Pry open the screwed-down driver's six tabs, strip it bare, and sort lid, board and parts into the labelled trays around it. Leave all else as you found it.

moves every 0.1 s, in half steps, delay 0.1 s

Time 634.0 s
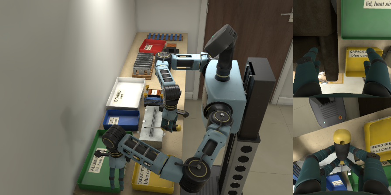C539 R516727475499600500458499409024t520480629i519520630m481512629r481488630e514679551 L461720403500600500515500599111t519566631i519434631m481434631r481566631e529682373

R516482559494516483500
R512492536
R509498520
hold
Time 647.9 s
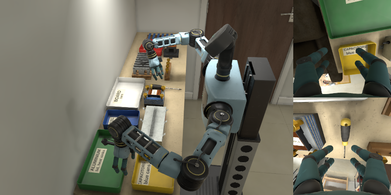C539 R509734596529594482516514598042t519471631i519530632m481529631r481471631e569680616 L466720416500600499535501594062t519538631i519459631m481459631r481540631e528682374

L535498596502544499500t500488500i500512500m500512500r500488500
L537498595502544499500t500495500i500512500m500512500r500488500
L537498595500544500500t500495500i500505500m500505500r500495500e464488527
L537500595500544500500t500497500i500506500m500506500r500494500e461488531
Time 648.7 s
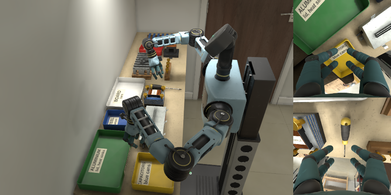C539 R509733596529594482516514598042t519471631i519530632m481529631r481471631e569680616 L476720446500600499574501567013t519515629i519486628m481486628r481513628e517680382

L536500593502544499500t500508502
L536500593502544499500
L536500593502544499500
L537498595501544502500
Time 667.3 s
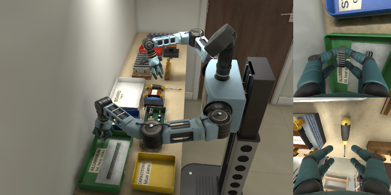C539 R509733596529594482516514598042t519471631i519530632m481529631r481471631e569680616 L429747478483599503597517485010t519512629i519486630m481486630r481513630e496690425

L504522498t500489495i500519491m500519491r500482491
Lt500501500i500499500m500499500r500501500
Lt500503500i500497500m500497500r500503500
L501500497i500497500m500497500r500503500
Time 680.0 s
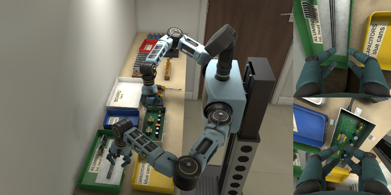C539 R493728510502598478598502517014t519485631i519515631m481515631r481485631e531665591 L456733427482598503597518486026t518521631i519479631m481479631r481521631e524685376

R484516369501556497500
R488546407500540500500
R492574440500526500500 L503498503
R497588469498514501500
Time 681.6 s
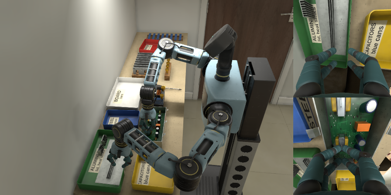C539 R489746487497598480599500485000t519492631i519507631m481506632r481493632e518668566 L457733426483598503597518486026t518521631i519479631m481479631r481521631e525685376

Rt500540464i500453441m500451436r500547440
Rm500452437
Rt500538466r500546442
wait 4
R504496505 L504498505
hold
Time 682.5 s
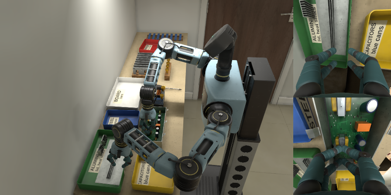C539 R489747487497598479599500485000t519495630i519505630m481504631r481495630e518668566 L457733426483598503597518486026t518521631i519479631m481479631r481521631e525685376

hold
hold
hold
R501494502 L501498502
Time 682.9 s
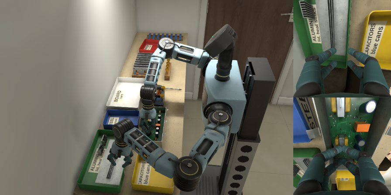C539 R489746487497598479599500485000t519495629i519505630m481504631r481495630e518668567 L457733427483598503597518486026t518521631i519479631m481479631r481521631e525685376

R503488503
R503478503
R503466503
R501442502t500538467i500454440
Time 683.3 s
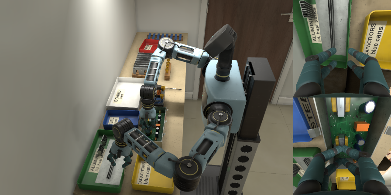C539 R489745487497598479599500485000t519495629i519505630m481504631r481495630e518668567 L457733427483598503597518486026t518521631i519479631m481479631r481521631e524685376

R499420503
R493414508500504500500
R479424516500508500500
R455450532500514500500
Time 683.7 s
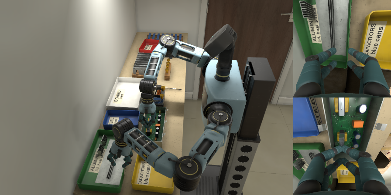C539 R489735488496598479599500484000t519495630i519505630m481504631r481495630e520664568 L457733427483598503597518486026t518521631i519479631m481479631r481521631e524685376

R430472548500522500500
R400488566500530500500
R377496583500538500500e496514506
R364498591500542500500
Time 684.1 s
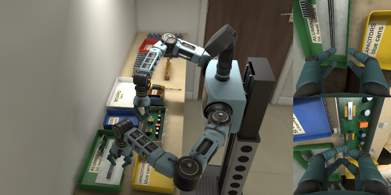C539 R479729494495598480597500474000t519495630i519505630m481504631r481495630e521663570 L457733427483598503597518486026t518521631i519479631m481479631r481521631e524685376

R358500594500544500500
R370506586501540502500
R387512576501536502500
R417528558501528502500
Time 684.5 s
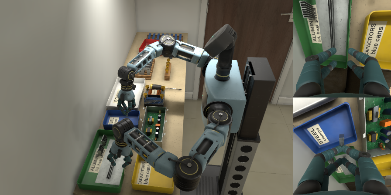C539 R458729507492598481589499454000t519495630i519505630m481504631r481495630e519666569 L457733427483598503597518486026t518521631i519479631m481479631r481521631e524685376

R444536541501520502500
R470532525
R486520513
hold
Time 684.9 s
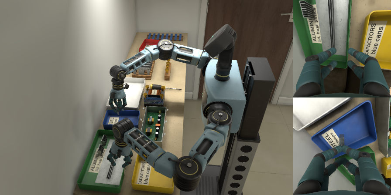C539 R447733515490598483582499443000t519495630i519505630m481504631r481495630e517671566 L457733427483598503597518486026t518521631i519479631m481479631r481521631e525685376

hold
R503500501501500502500t500537468i500454439
R503500501
R503500501
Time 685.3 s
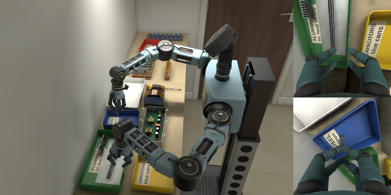C539 R446734516489598483582499443000t519495630i519505630m481504631r481495630e517672566 L457733427483598503597518486026t518521631i519479631m481479631r481521631e525685376

R501508502
R500518500
R499544498
R502566499
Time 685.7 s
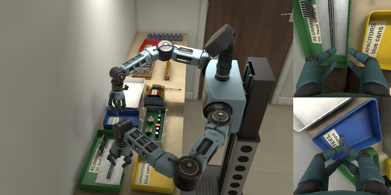C539 R446735516488598483582500443000t519495630i519505630m481504631r481495630e517672566 L457733427483598503597518486026t518521631i519479631m481479631r481521631e524685376

R502572499501498502500
R503566501
R503550501
R503534501t500530478i500458457m500456456r500541460
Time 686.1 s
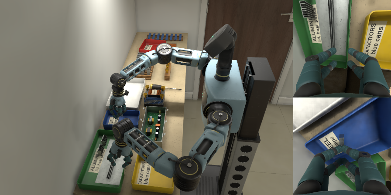C539 R445746515488598483582500443000t519495630i519505630m481504631r481495630e516677565 L457733427483598503597518486026t518521631i519479631m481479631r481521631e524685376

R503518501t500511494i500482489m500481489r500517490
Rt500499500i500501500m500501500r500499500
Rt500497500i500503500m500503500r500497500
R503500503t500495500i500504500m500505500r500496500
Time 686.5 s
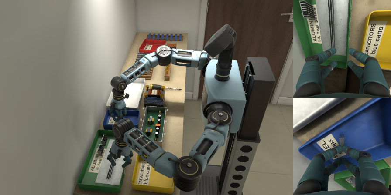C539 R445750515488598484582501443000t519493630i519506631m481505631r481494630e515679565 L457733427483598503597518486026t518521631i519479631m481479631r481521631e525685376

Rt500492501i500508500m500509500r500494500
Rt500493501m500508500r500494500
Rt500497500i500505500
Rt500499500
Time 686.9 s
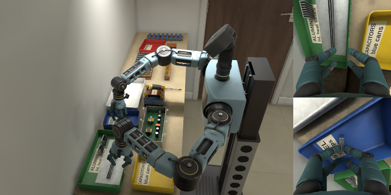C539 R445750515488598484582501443011t519486631i519513631m481513632r481488631e515679565 L457733427483598503597518486026t518521631i519479631m481479631r481521631e525685376

hold
hold
R503480501
R503458501
R507428501
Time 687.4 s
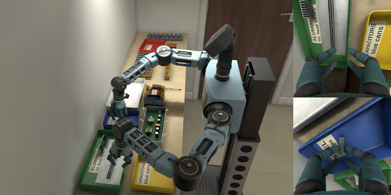C539 R445750515488598484582501443014t519485631i519515631m481515632r481486631e515679565 L457733427483598503597518486026t518521631i519479631m481479631r481521631e524685376

R515412500500496500500
R538420496500490500500
R566444494499482498500
R605470489499472498500e529458559
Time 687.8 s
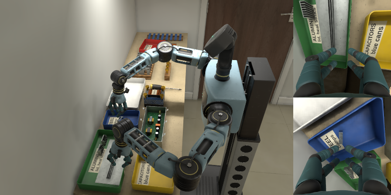C539 R447738515488598483583501445014t519485631i519515631m481515632r481486631e517673567 L457733427483598503597518486026t518521631i519479631m481479631r481521631e525685376

R636486486499464498500
R663494480499456498500
R673498480499452498500
R663498480499454498500
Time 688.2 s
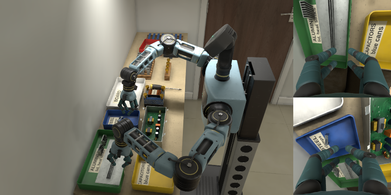C539 R465735512491598482591501459014t519485631i519515631m481515632r481486631e522666577 L457733427483598503597518486026t518521631i519479631m481479631r481521631e524685376

R642502483498460496500
R607518488498470496500
R574536493498480496500
R542554496
